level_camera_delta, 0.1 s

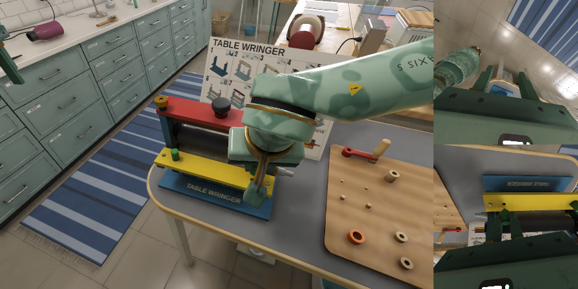R 77 331 267, 3 93 37, -100 0 7, 17. L -414 211 368, -1 100 0, 7 0 100, 54. Base. Head 7 45. Camera 498, 0 71 70, 100 0 0

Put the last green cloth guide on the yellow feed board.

R501503502500500500484 L500500500 B500500500 E500500
